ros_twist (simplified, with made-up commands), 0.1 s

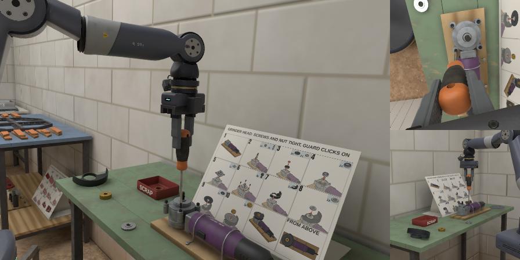R 552 62 255, 1 -1 -100, 84 54 0, 31. Camera 348 -617 411, 32 93 -17, 95 -32 6

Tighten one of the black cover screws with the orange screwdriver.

twist: {linear: {x: 0.002, y: -0.015, z: 0.001}, angular: {x: -0.03, y: 0.00, z: 2.25}}
gripper: {position: 0.000}
